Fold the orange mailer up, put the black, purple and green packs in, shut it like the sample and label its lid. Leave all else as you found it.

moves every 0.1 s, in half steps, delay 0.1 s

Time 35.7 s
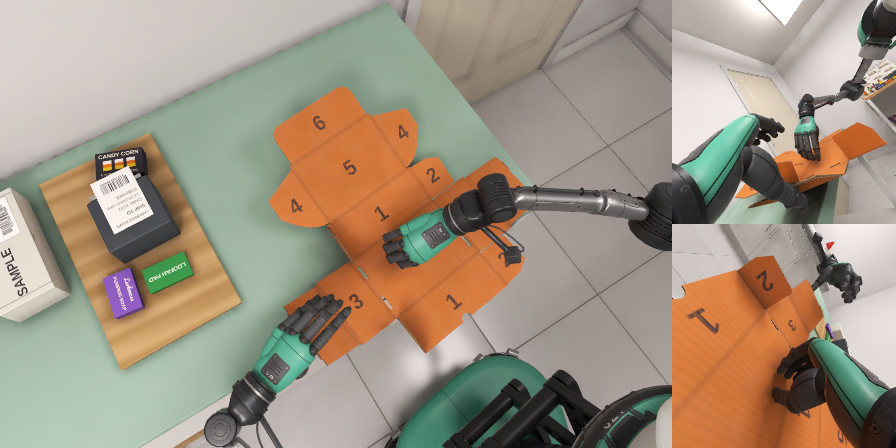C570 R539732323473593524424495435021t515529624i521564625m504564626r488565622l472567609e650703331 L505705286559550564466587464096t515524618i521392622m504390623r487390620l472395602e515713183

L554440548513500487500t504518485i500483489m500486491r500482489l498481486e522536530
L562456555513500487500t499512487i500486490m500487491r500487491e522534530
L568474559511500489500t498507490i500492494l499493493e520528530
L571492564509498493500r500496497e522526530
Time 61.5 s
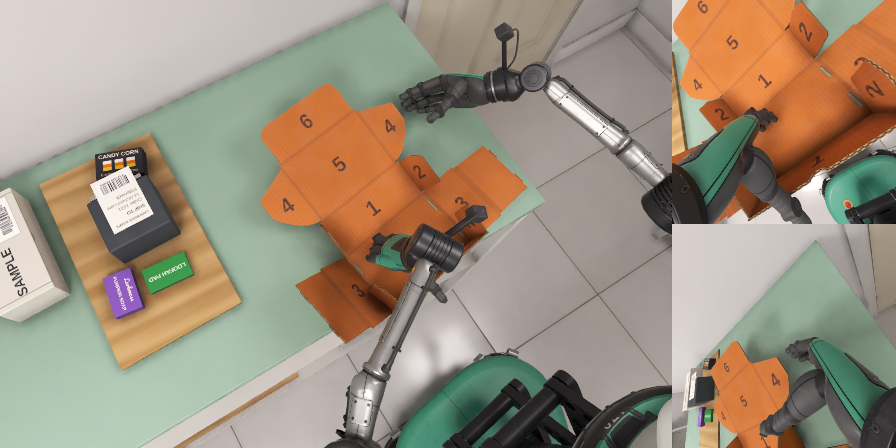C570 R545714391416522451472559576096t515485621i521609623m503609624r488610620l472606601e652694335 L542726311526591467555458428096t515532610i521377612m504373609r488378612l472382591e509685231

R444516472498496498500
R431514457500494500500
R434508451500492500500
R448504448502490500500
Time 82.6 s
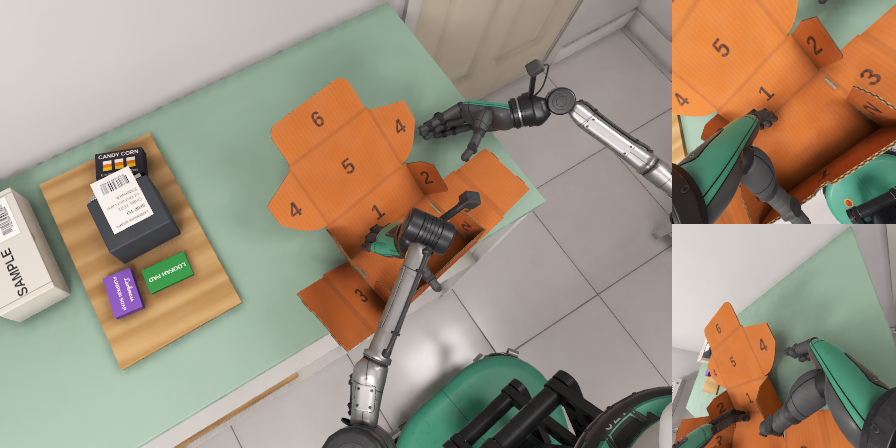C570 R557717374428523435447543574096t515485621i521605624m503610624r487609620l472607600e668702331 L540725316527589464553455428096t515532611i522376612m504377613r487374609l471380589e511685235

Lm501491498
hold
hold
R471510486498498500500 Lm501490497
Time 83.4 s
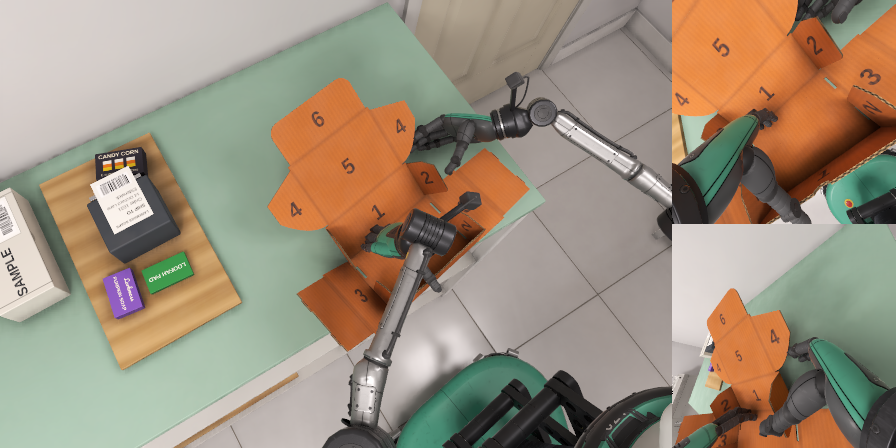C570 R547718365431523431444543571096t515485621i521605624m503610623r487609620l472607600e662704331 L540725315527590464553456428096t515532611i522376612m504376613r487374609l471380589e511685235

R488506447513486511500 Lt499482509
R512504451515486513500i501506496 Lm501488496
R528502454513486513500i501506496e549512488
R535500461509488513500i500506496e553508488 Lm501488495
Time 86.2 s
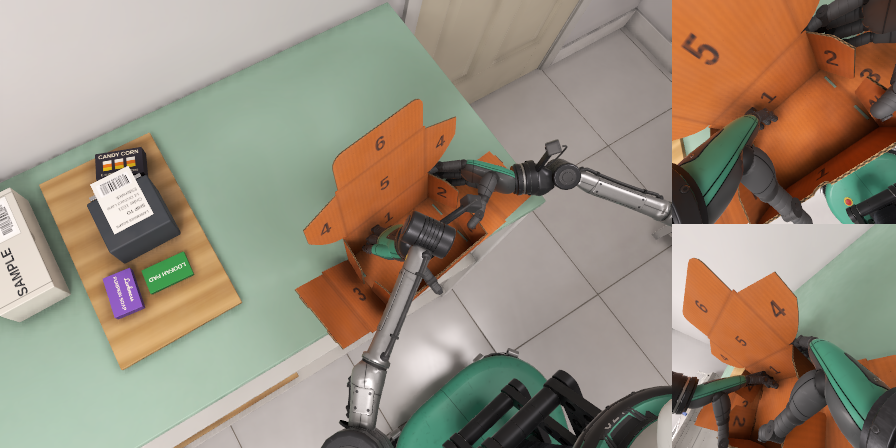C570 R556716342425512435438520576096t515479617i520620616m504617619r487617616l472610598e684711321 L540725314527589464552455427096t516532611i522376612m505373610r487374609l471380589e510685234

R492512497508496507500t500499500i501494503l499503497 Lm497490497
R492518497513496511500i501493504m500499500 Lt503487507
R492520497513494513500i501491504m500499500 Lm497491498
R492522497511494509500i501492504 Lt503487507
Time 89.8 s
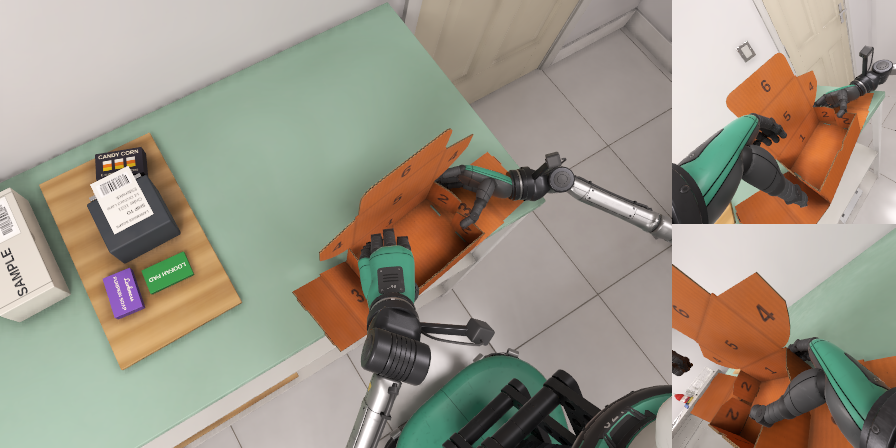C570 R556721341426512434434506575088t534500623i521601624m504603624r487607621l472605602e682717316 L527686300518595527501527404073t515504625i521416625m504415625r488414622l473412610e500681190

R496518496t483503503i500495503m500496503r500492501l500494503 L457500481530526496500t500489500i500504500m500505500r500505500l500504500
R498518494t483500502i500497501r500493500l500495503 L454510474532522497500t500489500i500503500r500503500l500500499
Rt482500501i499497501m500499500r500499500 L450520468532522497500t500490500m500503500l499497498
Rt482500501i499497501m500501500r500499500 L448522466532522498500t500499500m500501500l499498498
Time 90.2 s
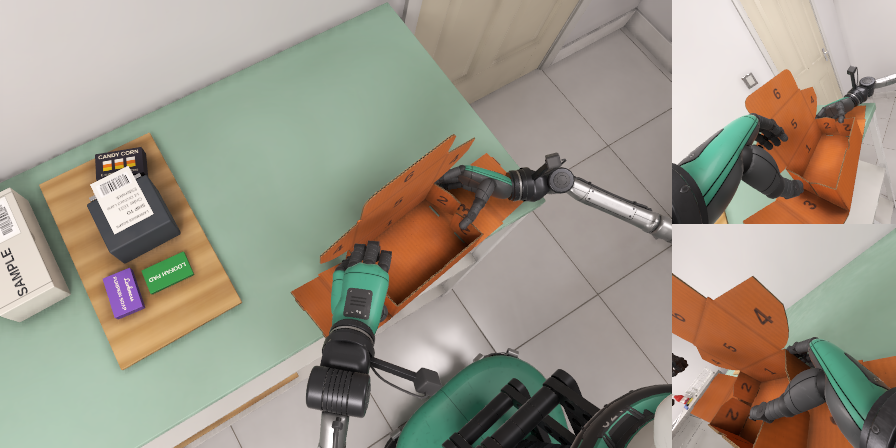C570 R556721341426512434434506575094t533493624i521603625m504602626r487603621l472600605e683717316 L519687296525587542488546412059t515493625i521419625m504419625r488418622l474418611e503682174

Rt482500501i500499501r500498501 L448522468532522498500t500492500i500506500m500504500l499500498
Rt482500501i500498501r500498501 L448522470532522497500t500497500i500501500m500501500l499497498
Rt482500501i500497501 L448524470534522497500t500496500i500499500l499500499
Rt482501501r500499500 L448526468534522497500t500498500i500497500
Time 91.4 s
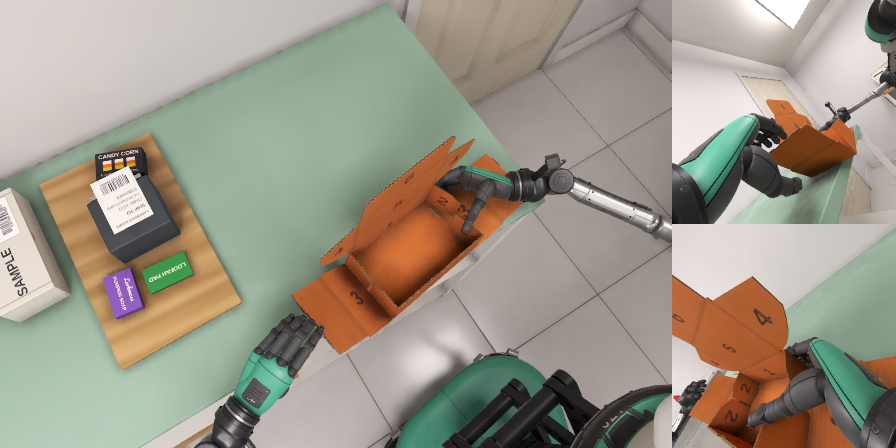C570 R556721341426512434434506575096t533488622i521605624m504604626r487602621l472599605e683717316 L494716278551547572467588466064t515492625i521414626m504413625r488413622l472411609e519717182

L524552522
L515528513
hold
hold
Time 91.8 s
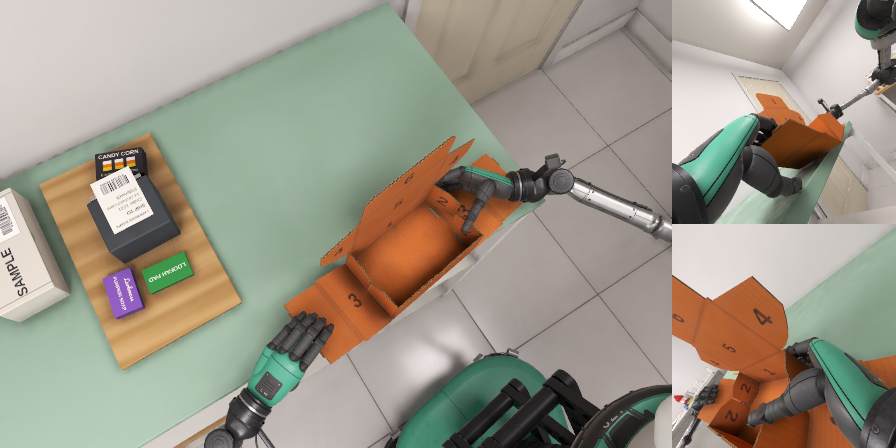C570 R556721341426512434434507575096t533488623i522605624m504604626r487603621l472599605e683717316 L497722280552547571467588467064t515492625i521414626m504413625r488413622l472411609e521720184

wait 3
L502500502
hold
L502500502
hold
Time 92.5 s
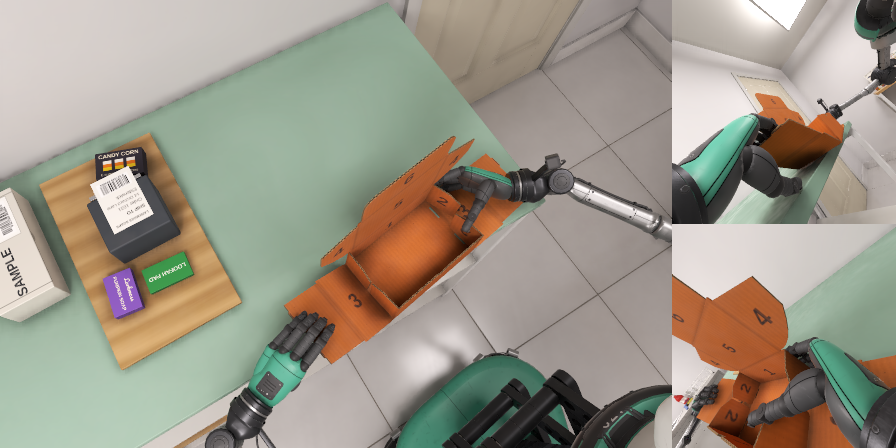C570 R556721341426512434434507575096t533488623i522605624m504604626r487603621l472599605e683717316 L497722281552547571467588466064t515492625i521414626m504413625r488413622l472411609e521720184

hold
L483498489
L468498473
L458496467
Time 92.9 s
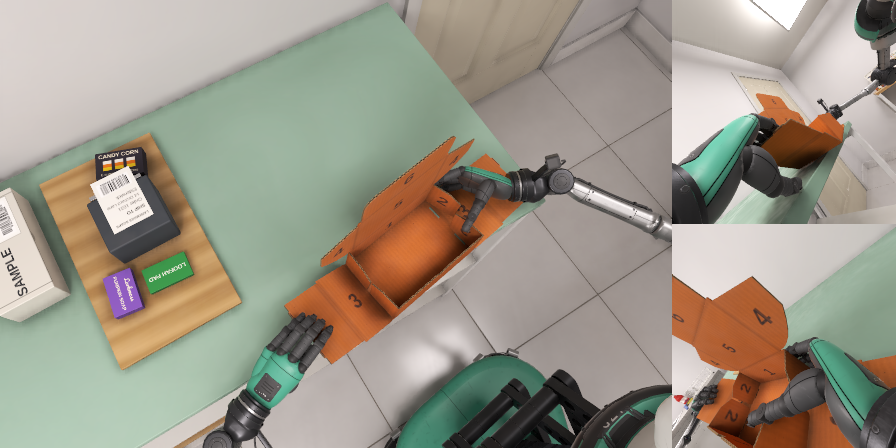C570 R556721341426512434434507575096t533488623i522605624m504604626r487602621l472599605e683717316 L494722278552547571466588467064t515492625i521414626m504413625r488413622l472411609e520719184

L458498467e482482497
L458496469
L464498471
L485502487
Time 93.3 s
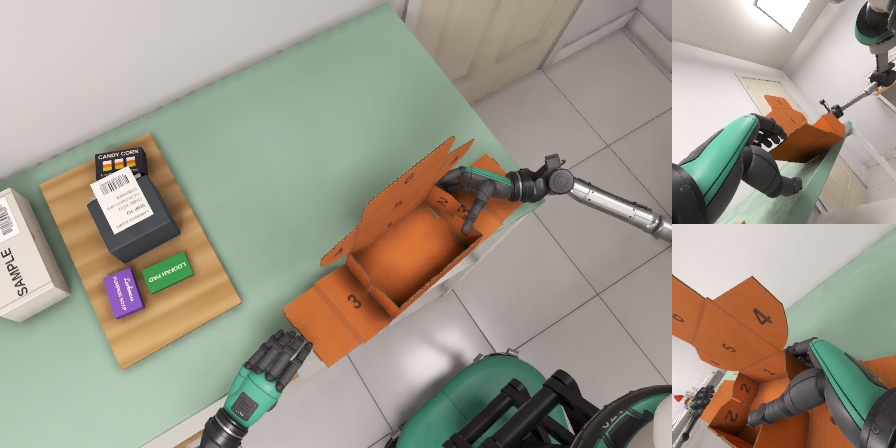C570 R556721341426512434434507575096t533488623i522605624m504604626r487602621l472599605e683717316 L486721271552547571467588467064t515492625i521414626m504413625r488413622l472411609e517716183

L508508505
L521512516
L521512516
L513508509
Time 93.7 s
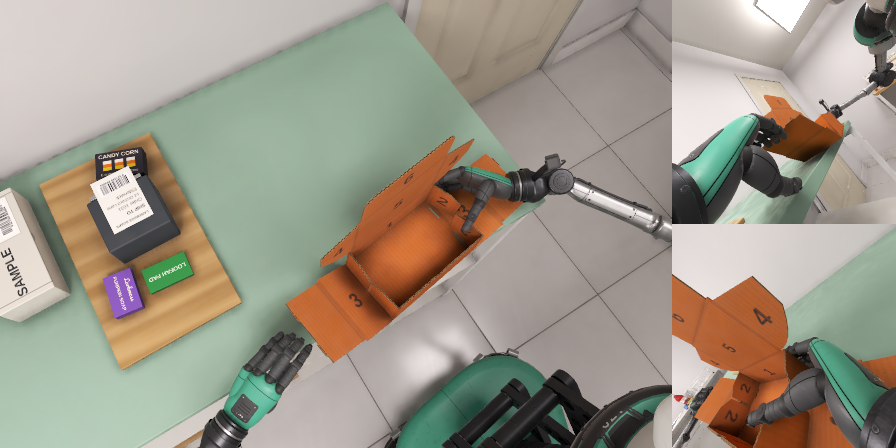C570 R556721341426512434434507575096t533488623i522605624m504604626r487602621l472599605e683717316 L489723273552547571467588467064t515492625i521414626m504413625r488413622l472411609e518717183

hold
hold
hold
Rt485500501i499499501r501500500 L519498520508500495500
Rt485498500i499501500m500503499r500503499l500504498 L539492537517502489500
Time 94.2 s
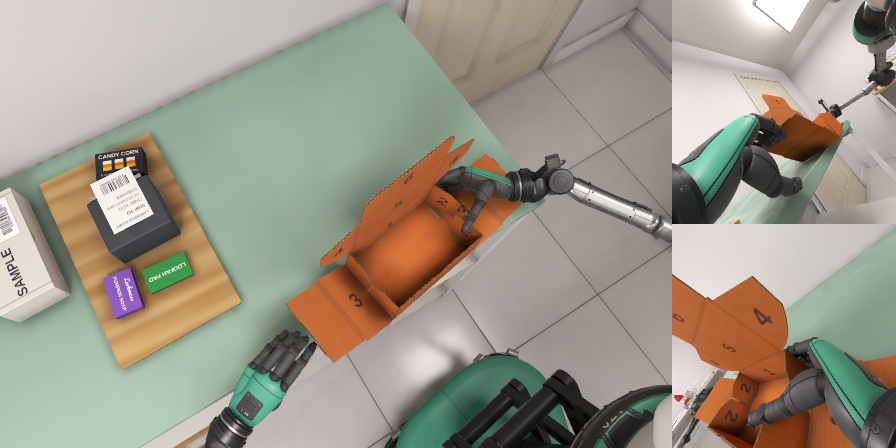C570 R556721341426512434434507575096t533488623i522605624m504604626r487602621l472599605e683717316 L490723273552547571467588467064t515492625i521414626m504413625r488413622l472411609e519719183

Rt484496499i499503498m500506498r500507498l500505497 L550482548519506489500e529536534
Rt484495498i499505497r500508498 L548472548514510495500
Rt478495498i499503498m500504498l500504497 L546464548510510499500
Rt476496498 L544460548506510502500t500498500i500502500m500502500r500502500l500502500
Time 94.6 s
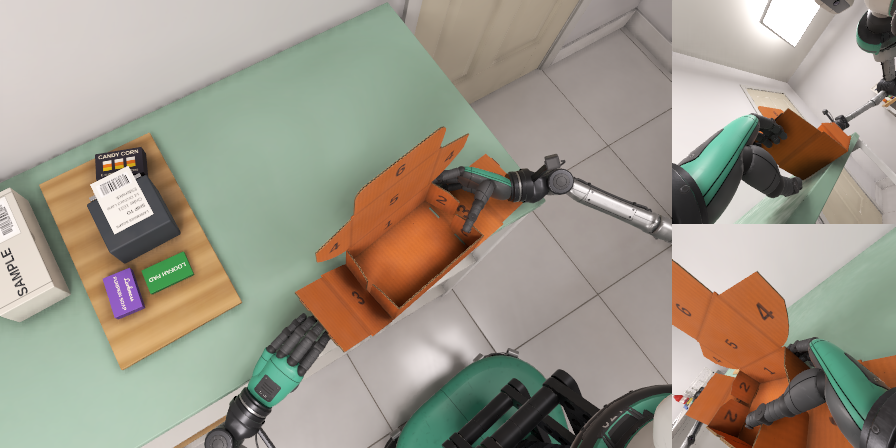C570 R555721341426512434434507575096t536485620i521611622m504609624r488610620l473602603e683717316 L500719282558535573471593479064t515492625i521414626m504413625r488413622l472411609e523724190

L543460545506510504500t500495500i500503500
Rt473498498 L543464545506510506500t500485499i500508500m500504500
Rt475496499i501497501m500499500r500499501 L543476545504510506500t501476496i500513499m500507499
Rt481497499i500492503m500496501r500495502l499501500 L541484545501510508500t500504500i500498500m500501500
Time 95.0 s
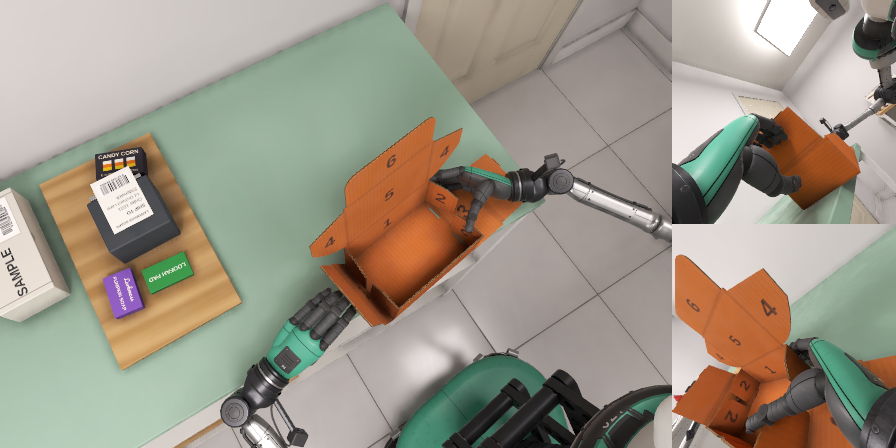C570 R555721341426512434434507575096t533483619i520612621m504611623r488611619l473603603e683717317 L509711291562534570466593485050t515483624i521419626m504417625r488415622l472413609e523724196

Rt484507502i500486504m500493501 L543492545501508508500m500498500
Rt485509502i500487504 L541494545501508508500t499511501i500496500m500500501r500505500l500505500e498498528
Rt484504502i500492503 L539494541499506508500t500505500i500497500m500499500r500501500l500501500e496494524
Rt483507504i500486504m500488502r500494500l500496502 L531496537497504512500e494492520
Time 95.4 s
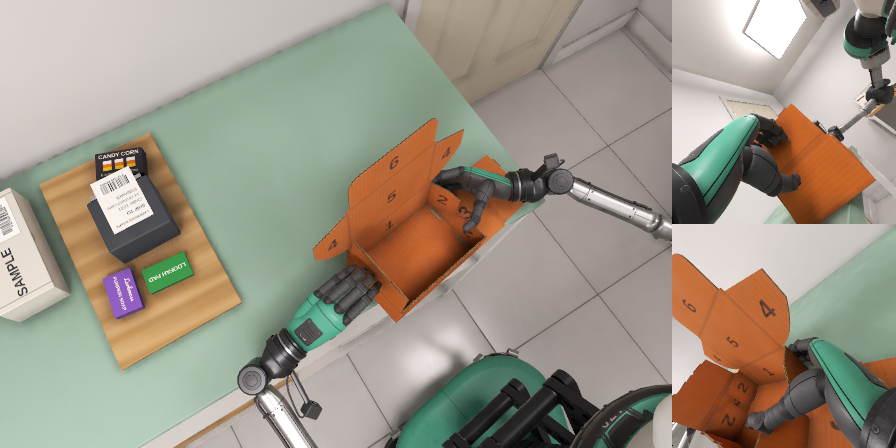C570 R556721341426512434434507575096t534489621i521602624m504604624r488606621l472604603e683717316 L518709300565537567460591488054t515487624i521419625m504418625r488417622l472416609e523724203

Rt482507503i500489503m500490502r500488500l500492504 L522498530492498521500i500496500e489488507
Rt482504502i500491502m500493501r500488500l500491504 L514504523486494529500t499500500i500498500m500501500r500501500l500501500e481484492
Rt482502501i500497500r500491500l500493503 L507502517481490533500t500499500
Rt482499501i500499500r500498501 L507504515481490533500m500500501r500502500
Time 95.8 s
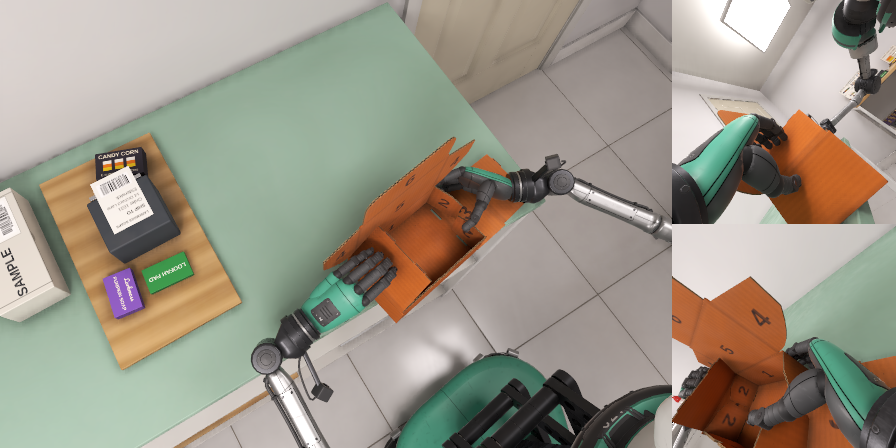C570 R556721341425512434435507575092t534489621i521595626m504596625r488597621l472595607e683717316 L522709305557552564446582481057t515489624i521416625m504417625r488417622l472415609e519721202

Rt482498500m500499500r500498501 L505504514486490531500t500494500i500504500m500501500r500505500l500505500
Rt482498500i500500499 L503506510488492527500t500492500i500505500
Rt481499500r500499500 L503506510488492525500r500504500
Rt481498500i500501500 L505506510488492523500t500494499i500506500m500502500r500503500l500502500
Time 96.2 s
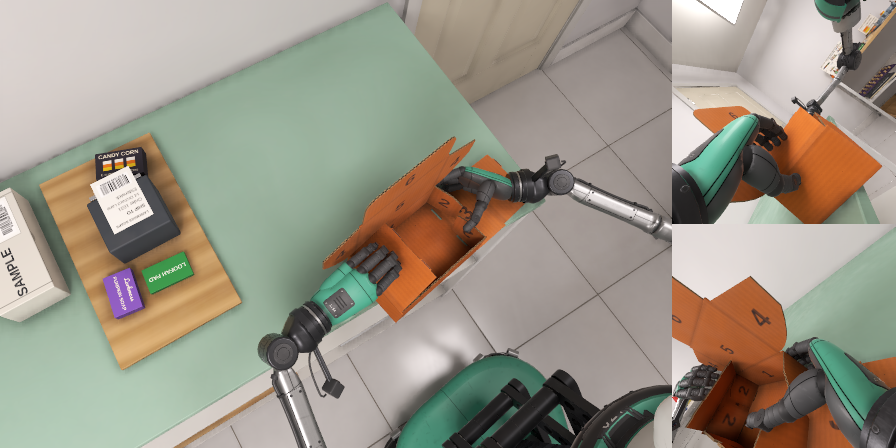C570 R556721341425512434435507575094t534486621i521595626m504596625r488597622l472593607e683717316 L523710307540568561432567470053t516485625i521417625m504418625r488421622l472420609e516717200

Ri500501500m501500500 L505506508488492523500t499495499m500502500r500503500l500502500
L505506508488492521500t499497500
Rt481498500 L503504508493494513500t499499500i500502500
Rm499499500 Lt499500500
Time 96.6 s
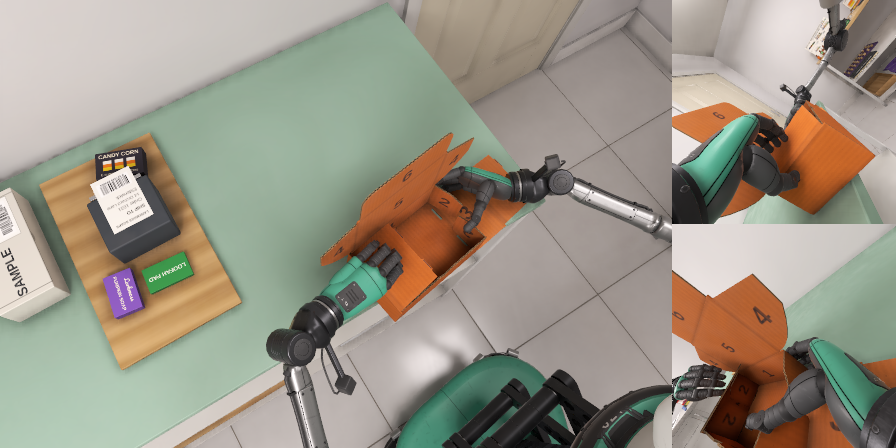C570 R556721341425512435435507576096t534485620i521597625m505597625r488597621l472593607e683717316 L523712308525578557425553461048t516484624i521420625m504420625r488424622l472422609e513713199

Lt499500500m500499500
Lt499500500
Rm500499500 Lt499501500i499500500
L502506502498498506500
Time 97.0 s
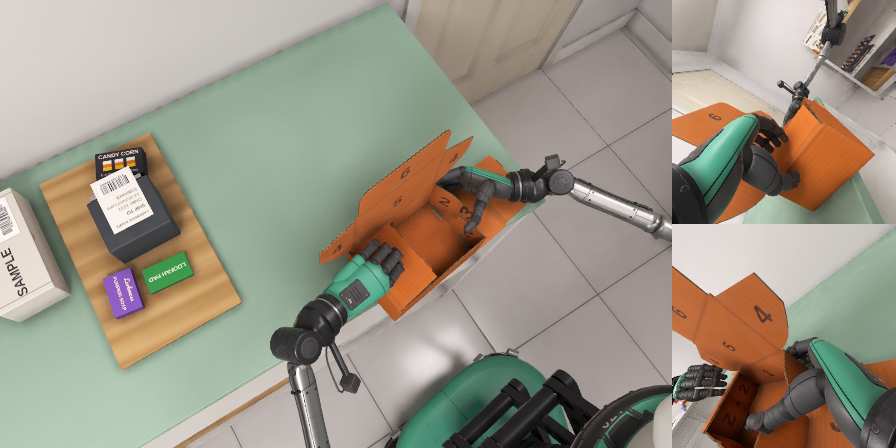C570 R556721341425512435435507576096t534485620i521597625m504597625r488597621l472594607e683717316 L523712309524579557424552460049t516484624i521420625m504420625r488424622l472422609e513713199

L506512504492494519500i500501500m500501500r500499500l500499500
L507516509488488531500i500504500m500504500
L507518509487486535500t500492499m500502500r500501500l500501500
L508524507485486535500r500501500
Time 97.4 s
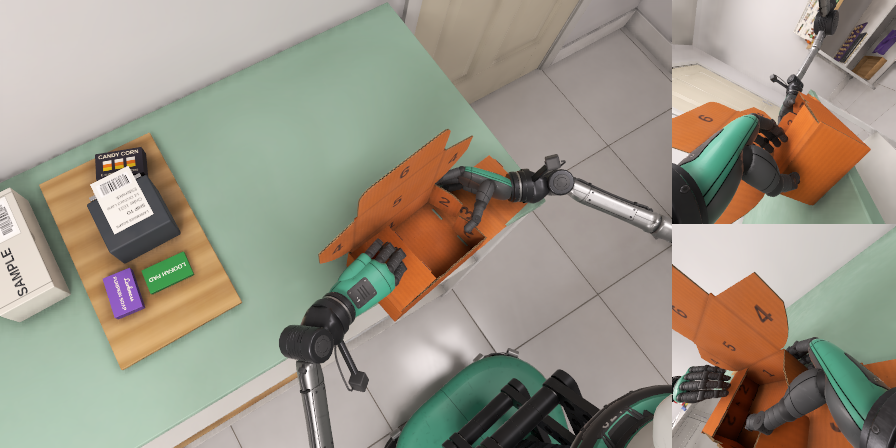C570 R556721341425512435435507576096t534485620i521597625m504597625r488597621l472594607e683717317 L524713309508584554420538454050t515485624i520419625m504422625r488424622l472421609e511710198

L503538508483486533500t500492499i501505500
L501550510482484531500i502507500r500501500l500501500
L501532508486486527500t501494500m500501500l500501500
L502528502488488523500t501494500r500501500
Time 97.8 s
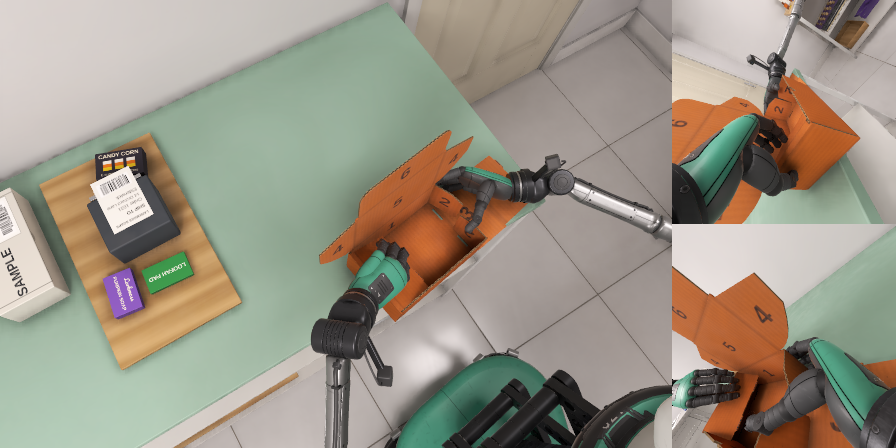C570 R556721341426512434435507575096t534483619i521597625m504598625r488598621l472594607e683717317 L524718310484588545420515443044t514481624i521422625m504422625r488425622l472423609e509708199

L498530500491490517500t502492499i500502500m500502499r500502500l500502500
L496532500493492511500t502491499i500503500m500503500r500502500l500502500
L492526497496496506500t502491499i500505500r500502500l500503500
L490520497498500502500t502491499i500506500m500503500r500502500
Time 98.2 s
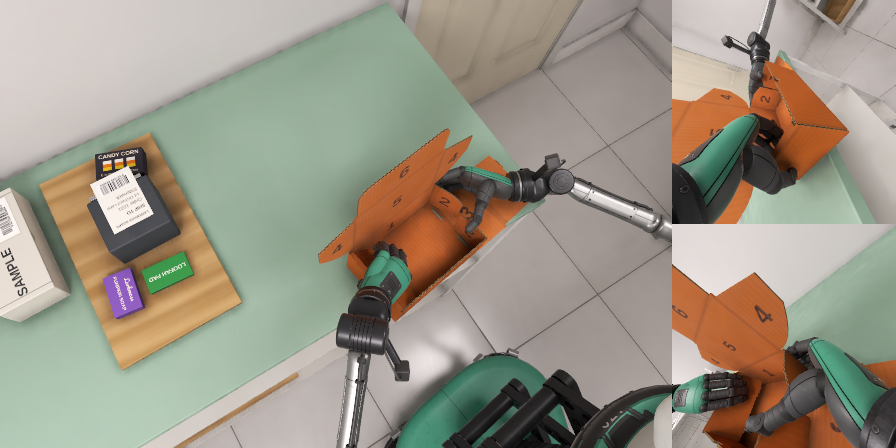C570 R556721341426512434435507575096t534483619i521597625m504598625r488598621l472594607e683717317 L523723310472587539423503437037t514477624i521424625m504424625r488427622l472425609e509708199

L488518497500502498500t502490498i500506499m500503499r500503500l500503500
L488514497502502496500t501491498i500507499m500504499r500503500l500503500
L490508497t501491498i500507499m500504499r500503500
L494502500t500492498i500507499m500504500l501502500
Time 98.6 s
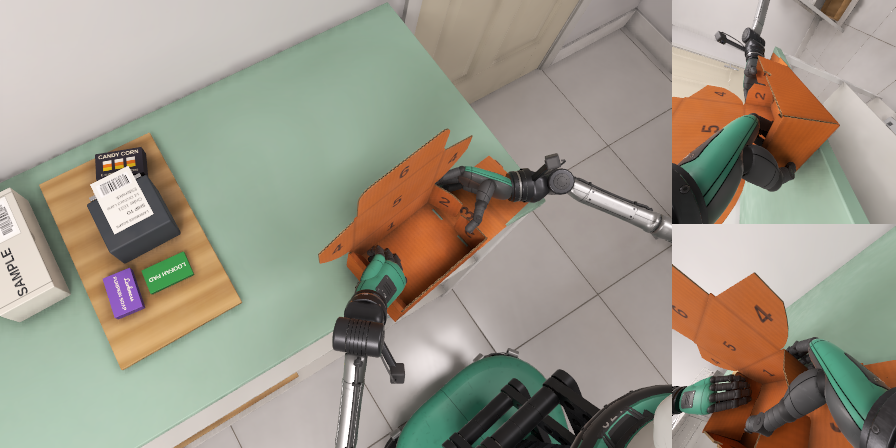C570 R556721341426512434435507575096t534483619i521598625m504598625r488598621l472594607e683717317 L521726309473587540422504438024t516468622i521430624m504428624r488430622l472429609e509708197

L496498502t501492498i500507499m500504500r500502500l501502500
L498494502t501491498i500507499m500504500r500503500l500503500
L500492502t501490498i500507499l500503500e496492502
L500494502t501489497i500507499m500503500r500503500l500503500
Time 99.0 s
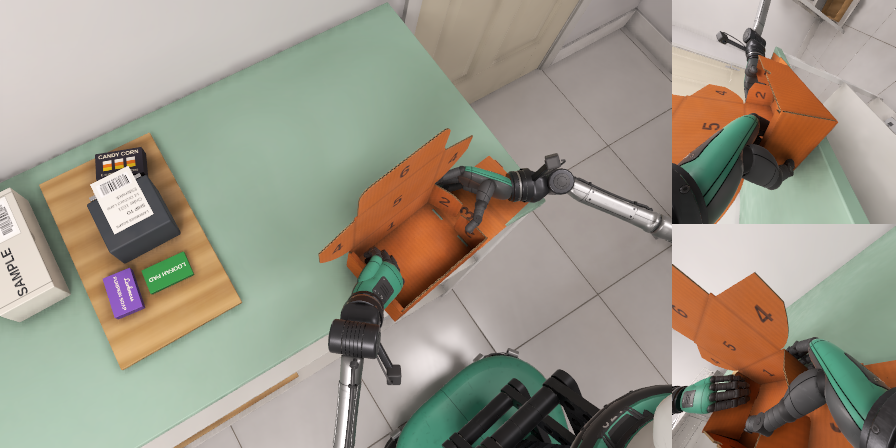C570 R556721341426512434435507575096t534483619i521598625m504598625r488598621l472594607e683717317 L520725308473587540422504438016t516465622i521435624m504433624r488433622l472431609e509707197

L500496502t501487496i500508498m500504499r500503500l500503500
Lt501486495i499508498m500504499r500503500l500503500
Lt501485495i499508498m500504499r500503500l500503500
Lt501484494i499507498m500503500
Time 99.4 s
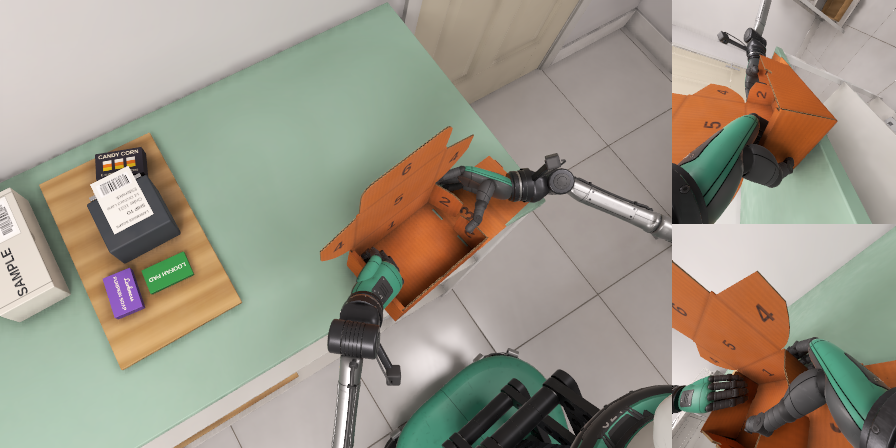C570 R556721341426512434435507575096t534483619i521597625m504598625r488597621l472594607e683717317 L520725308473587540422504437008t516462622i521440623m504437623r488437622l472435609e509707196

Lt501483494i500506498m500503500r500502500l500502500
Lt502482493i500508498m500503500r500502500l500502500
L506504504502502500500t502481492i500509497m500503499r500502500l500502500
L506512504508502505500t502480491i500510497m500504499r500503500l500503500
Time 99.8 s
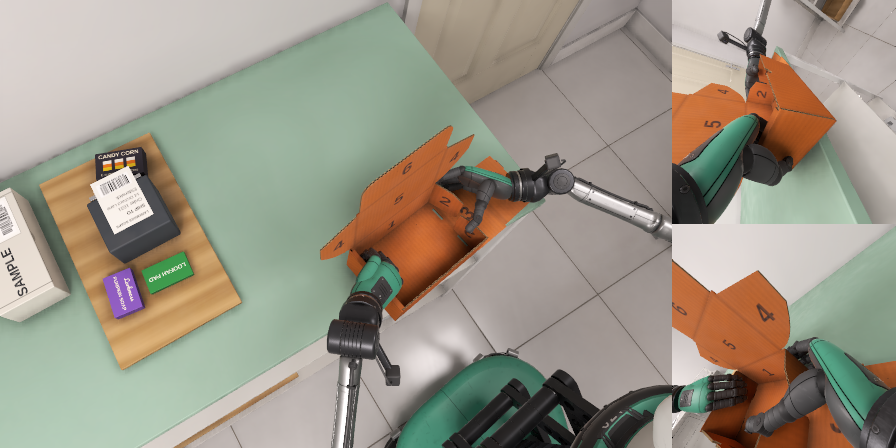C570 R556721341426512434435507575096t534482619i521597625m504597625r488597621l472594607e683717317 L519725308472587540422504438005t516460622i521441624m504440623r488439622l472438609e509707196

L508520503510502507500t501483493i500508497
L508522501510500507500t501486495i500506498m500502500
L508526503506500504500t501488496i500504499m500501500r500503499
L506532502t502490497i500503500
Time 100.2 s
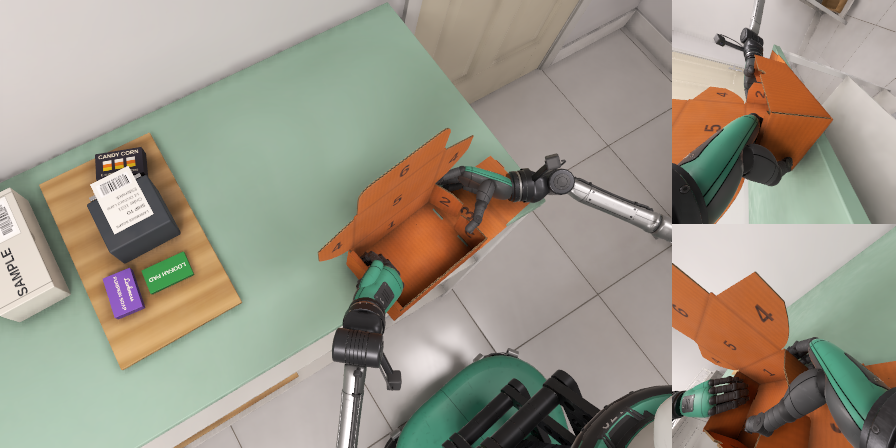C570 R556721341425513434435507576096t534483619i521598625m504598625r488598621l472594607e683717317 L520727308468583546422505438005t513461622i521442624m504441624r488441622l472440609e510708192

L504534504t504491497
L504534504i500503499m500499500
L504536504i500502499
Lt505490497m500499500
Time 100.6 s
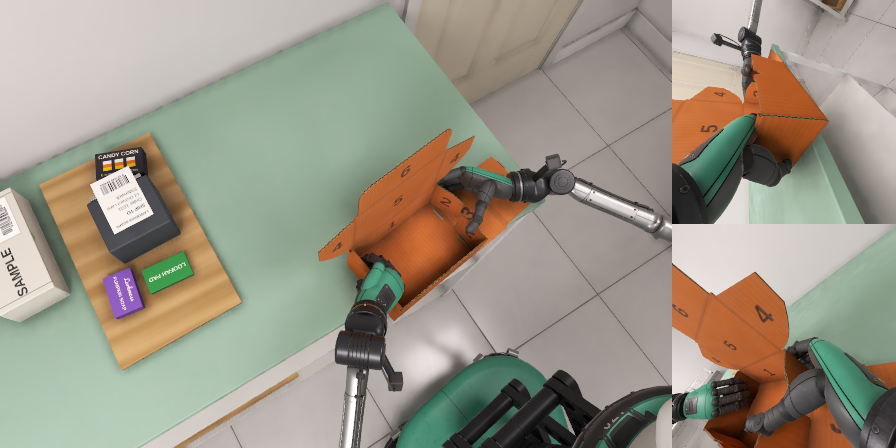C570 R556721341426512434435507575096t534483619i521597625m504598625r488598621l472594607e683717316 L520728308468583546422505438006t511463623i521443624m504440624r488442622l472440609e510708192

L502530502
L500520504t505490497
L500510504
L500500504t505491498
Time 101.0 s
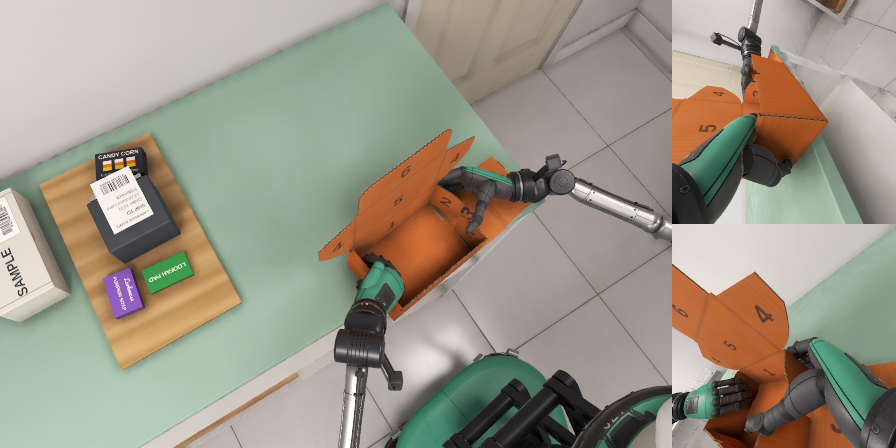C570 R556721341426512434435507575096t534482619i521597625m504597625r488597621l472594607e683717317 L520728308469584545422504438007t512463623i521443624m504440624r488442622l472440609e510708193

L500496504i500501500
L502496504t504490497i500502499m500501500l500501500
Lt502490497
hold
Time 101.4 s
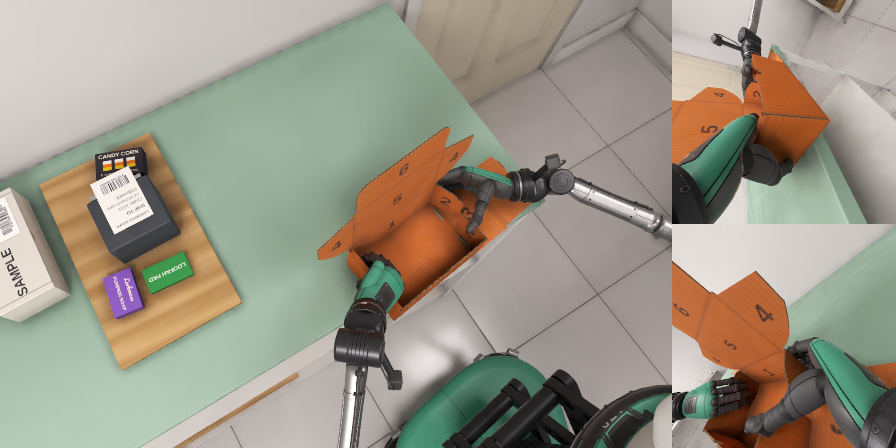C570 R556721341425512434435507575096t534482619i521597625m504597625r488597621l472594607e683717317 L520728308468583546422504438007t514463623i521442624m504441624r488442622l472441609e510708193

hold
L502496504496502498500t501494498i500501500
L502492506492504493500t500499500i500501500r500501500
L499488508493504491500t500501500i500499500m500499500r500499500l500499500
Rt485501501i500500501m500499500l501498501 L500490506493502491500t500501500i500498500m500498500r500498500l500498500
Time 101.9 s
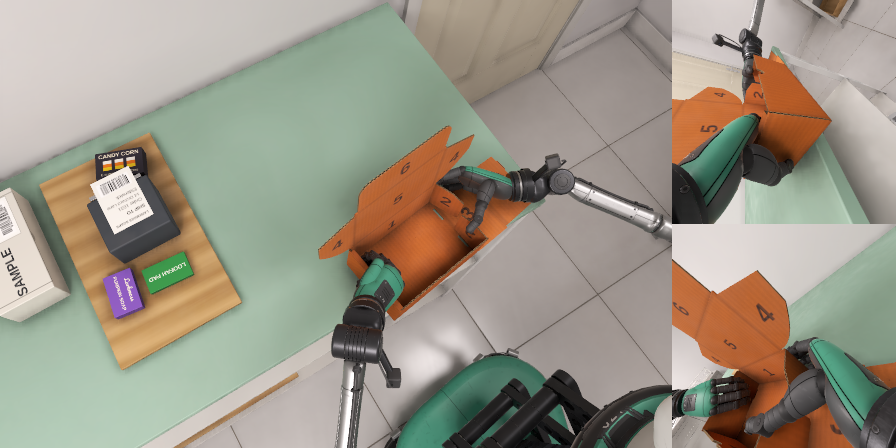C570 R556721341425512434435507575096t534482619i521597625m504597625r488597621l472594607e683717317 L520727309472586543421504439009t514465624i521442624m504441624r488442622l472441609e509708195

R498518494t485502502i500502500m500502500r500502500l501500500 L500492504t500501499i500497500m500497500r500497500l500497500
Rt486502503i500507499m500507500r500508500l501506497 Lm500498500
R499518492t487503503i500508498m500510499r500508499l500511494 Lt499499499
Rt484503503i500507498m500509499r500509499 Ll500499500
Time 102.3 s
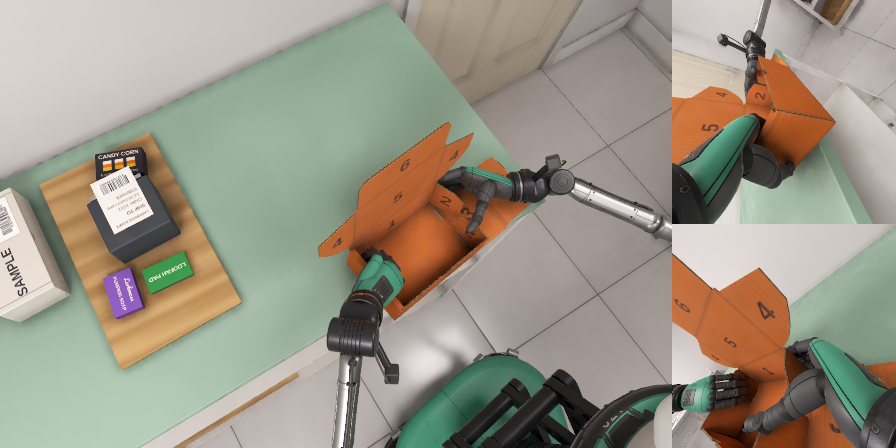C570 R556721340426512434435507575096t536482619i522606624m504604625r488604621l473599605e683717316 L520726309474587541421505439015t514468623i521438624m504438624r488439622l472438609e509707197

Rt482504503i499503499l499508496 Li500502499
Rt477504503 Lt501502501i500497501m500500502r500503500l500503500
Rt474505503 Lm500502502r500505500l500506500
Rt472505502 L498500502m500503501r500505500
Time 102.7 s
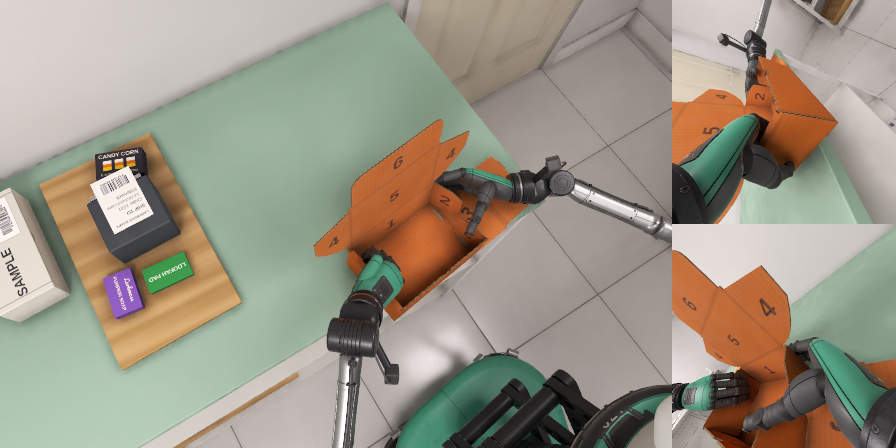C570 R556721340426512434434507575096t536483620i521611622m504609624r488609620l472607600e683717316 L520726309474587541421505439018t514469624i521435625m504438626r487440622l472440609e509707197

Rt471506502i499497501l500499500 L498500502498500500500m500506500r500500499l500506500
Rt470506501i500496501 Lt501493498i499504499m500503499r500502499l500498500
Rt468506501i500496502 L498502502t503476491i499513496m500506497r500503499
Rt467507500i501496501 Lt505463482i499520492m501509494r501505498
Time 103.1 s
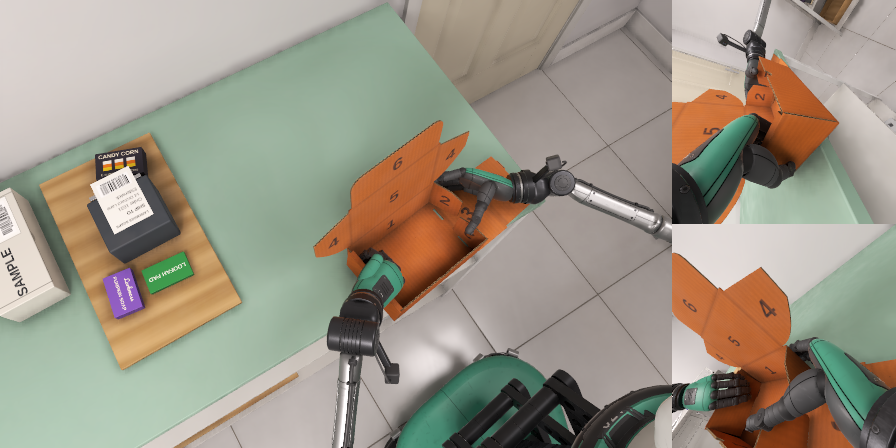C570 R556721340426512434434508575096t533484621i520609622m504609624r488609620l472606601e683717316 L520726309474587541421504439011t515466623i521439624m504441625r487442622l472442609e509707197

Rt467506500 Lt505462479i499519492m501511494r501506497
Rt467507500i501496501 Lt505465481m501510495r501507497l501503499
Rt467507499i501497501 Lr500506498
Rt466507499
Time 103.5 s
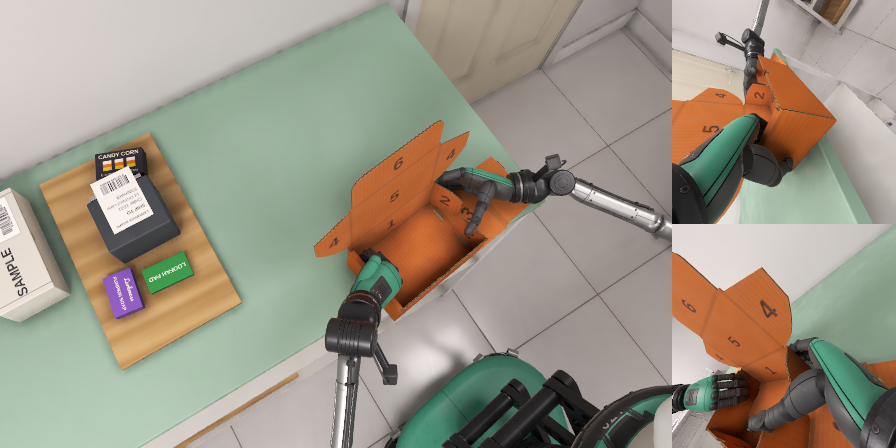C570 R556720340426512434434509575096t530484621i520608623m504609624r488609620l472606600e683717317 L520726309473587541421504439003t515462622i519444623m505443624r488443621l473442609e509707197

Rt466507499 Lr501506497
Rt466507498i501498501 Lr501507497l500501500
L500502504500500500500
Ri502498501
Rt467506498
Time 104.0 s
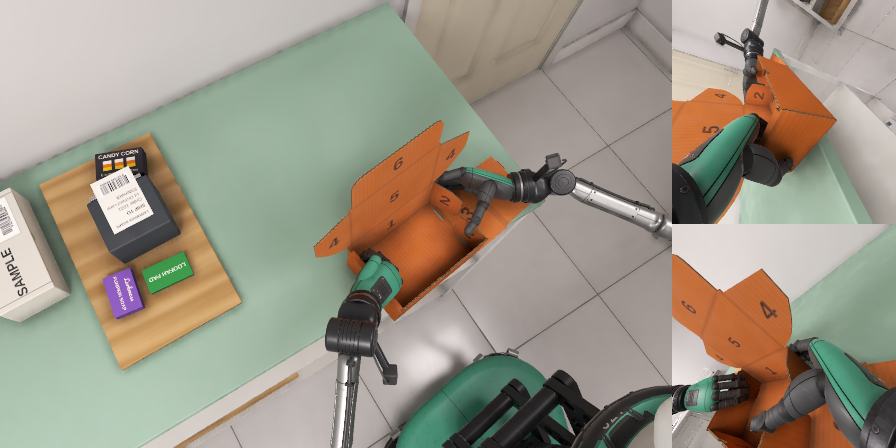C570 R556720340426512434435509575096t528485621i520608623m504609624r488609620l472606600e684716317 L520726309473587540420504440003t515462622i519444623m505443624r487444621l472443609e509707197

hold
L500502504500500500500
Rt468507499
Rt469507499
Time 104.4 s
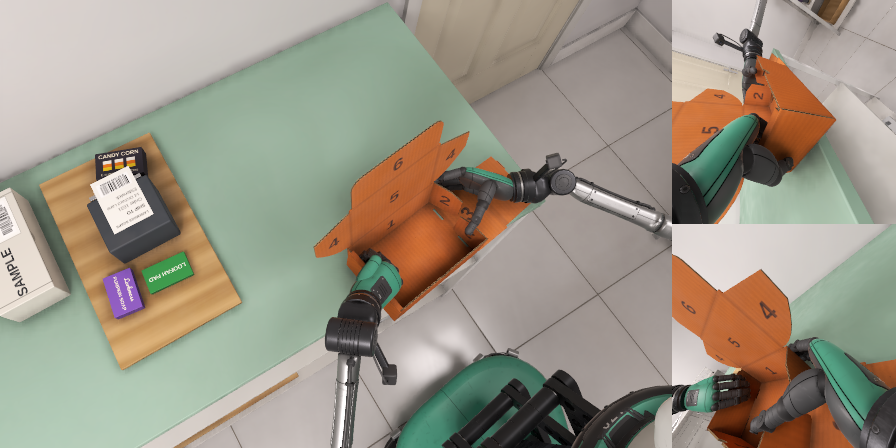C570 R556720340426512434435509575096t528484621i522608623m504609624r488609620l472606600e684716317 L520726309473587540420503440003t515461622i519443623m505443624r487444621l472443609e509707197

Rt470507499
Lt504467483m500509497
Ri500497501 Lt502483493i501507497m500504498r501503499
Rt468506499 Lt500501500i500499500m500500499r500499500l500499500
Lm500499500
Lt500501500i499498500m500498500r500498500l500498500
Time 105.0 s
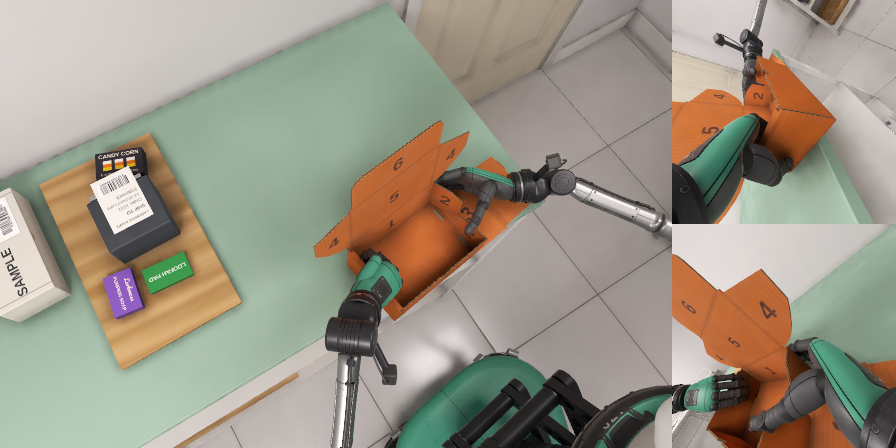C570 R556720340426512434435509575096t529484621i521608623m504609624r488609620l472606600e684716317 L520726309473587541420503440006t515463623i519442623m505442624r488443621l472442609e509707197

Rt467507499i500498501 L498502502t500501500i500498500m500498500r500498500l500497500
Lt500501500i500498500m500497500r500497500l500497500
Lt500501499i500498500
Lt500501499
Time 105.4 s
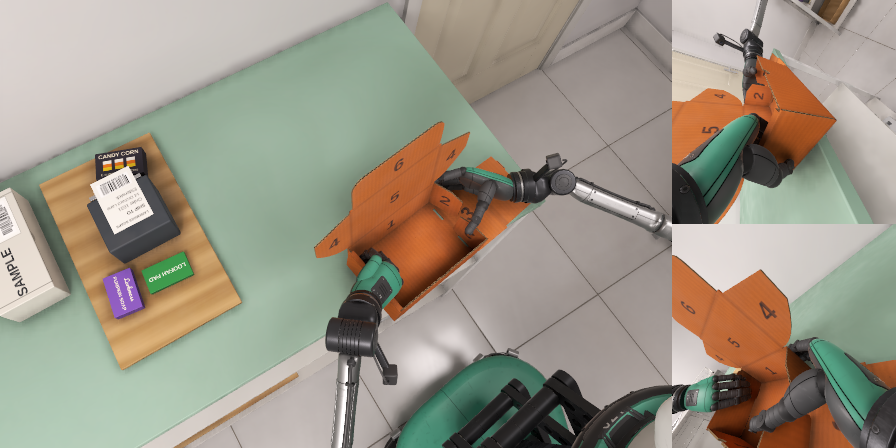C570 R556720340426512434435509575096t529484621i521608623m504609624r488609620l472606600e684716317 L520726309473587541420504440011t515465623i519439623m505439624r487440621l473439609e509707197

Rt466507499
Rt464508498i500498501m500499500l500501500
R498524498t480505501i500499501r500495501l500496503 Li500501500
R500524496t486517504i500492503m500496501
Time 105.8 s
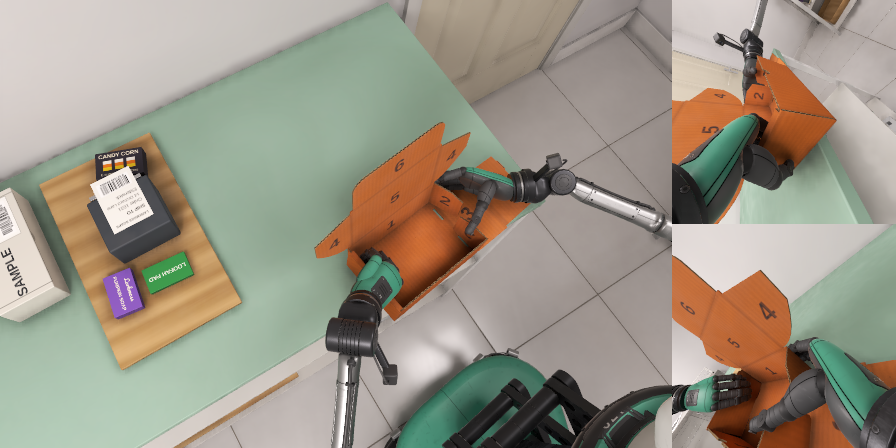C570 R556720340426512434435509575096t529484621i521609623m504608624r488609621l472607600e684716317 L520726309473587541420504440013t515466622i519438623m505438624r487439621l473439609e509707197

Rt488529505i500485504m500492501 Lm501501499
R498522496t486530505i499484504 Li500502499
Rt485526504i499487503m500492502r500499500
Rt485514500i499486501m500490500r500493500l500495503 Lt500501501i502497501m499499500l500499500
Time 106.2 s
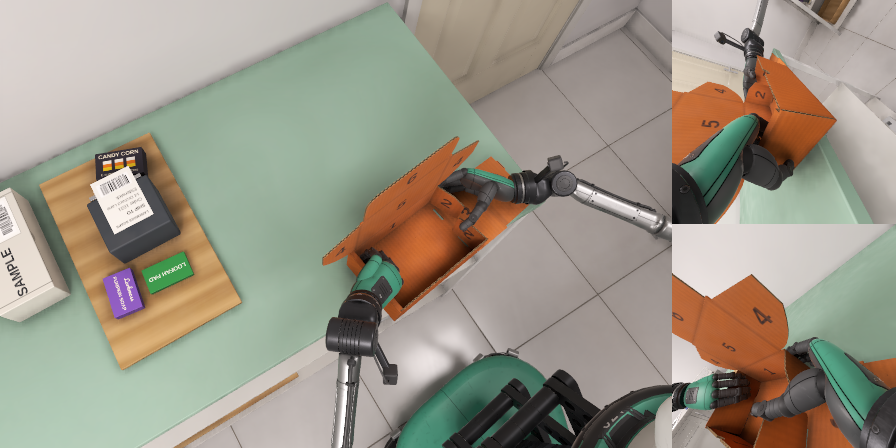C570 R557721340426512434435507575073t532511626i522598626m504601625r488604621l472602603e684717316 L520726309473587541420503440012t515466622i519439623m505439624r487439621l473439609e509707197

Rt486500500i499491501m500493500r500489500l500492504 Lt501494499i502500501m499501500
Rt493474497i500509498m500505499r499500500l500499500 Lt502486496i501503500m499502500
Rt495464494i500516497m500512500r500507500l500506497 Li500505499m499504500r500502499
Ri500515497r500508500 Lt501492498l500501500
